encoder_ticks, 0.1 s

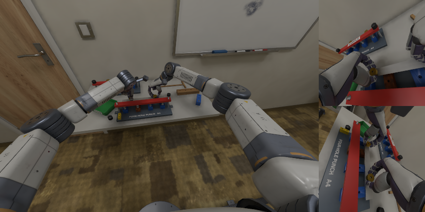R joints 82 19 -83 49 104 -59 -40, 715 -77 55, -1 0 -100, 45 89 -1, 19, tips 15 29 124, 23 64 125, 6 62 124, -10 43 56, -22 42 51. L joints 75 16 -74 69 38 -81 68, 716 83 55, 0 0 -100, -96 -29 0, 19, tips 13 -29 124, 24 -63 125, 6 -62 124, -10 -42 56, -22 -42 51. Torso joints 557. Base. Head -9 44. Camera 131 -13 517, 72 -12 -69, -16 -99 0
2984,2265,1108,2606,3233,1374,1594,19,15,29,124,23,64,125,6,62,124,-10,43,56,-22,42,51,2906,2230,1206,2835,2484,1123,2826,19,13,-29,124,24,-63,125,6,-62,124,-10,-42,56,-22,-42,51,557,0,0,2048,1943,2544

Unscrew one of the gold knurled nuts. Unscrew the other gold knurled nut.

2980,2213,1147,2488,3284,1281,1389,5,15,32,123,23,62,124,6,61,123,-9,42,56,-22,42,51,2917,2189,1195,2792,2462,1050,2943,5,14,-32,124,24,-62,125,6,-61,124,-10,-41,56,-22,-41,52,557,0,0,2048,1943,2544
